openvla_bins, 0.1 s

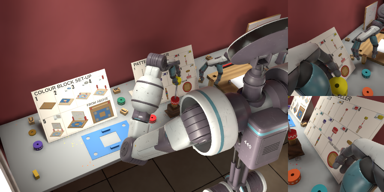R 410 -103 2065, -18 92 35, -93 -27 23, 68, tips 21 14 153, 34 102 155, 9 102 155. L 178 -97 1826, 39 69 61, -10 69 -72, 41, tips 21 -26 153, 34 -88 155, 9 -88 154. Base. Camera 1467, 2 -72 -70

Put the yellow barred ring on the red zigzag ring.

128 128 128 128 128 128 145 128 128 128 128 128 128 128 128 128 128 128 129 128 128 128 56 128 128 128 128 128 128 128 128 128 128 128 128
